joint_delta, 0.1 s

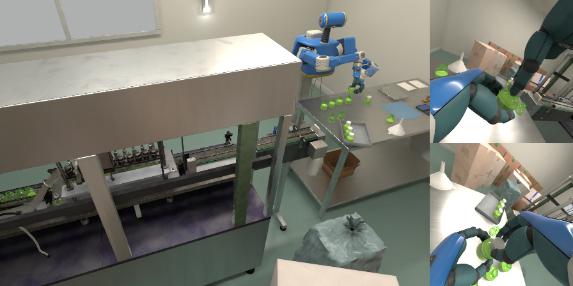R joints 95 32 -69 103 70 -115 123, 520 7 1132, -2 1 -100, 77 -64 -2, 25, tips 14 26 124, 21 65 125, 4 66 124. L joints 30 55 -40 130 26 -35 114, 519 13 1084, 12 -93 -34, -99 -12 -1, 42, tips 15 -16 124, 21 -73 125, 5 -73 125. Torso joints 653. Base. Camera 2154 -1718 2236, -73 25 -63, 32 95 0

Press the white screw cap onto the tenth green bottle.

R591463400389661495700485t505523493i499485495m500493497 L502500501501501497501485t505468492i499523493m499508498 T499 B500500500
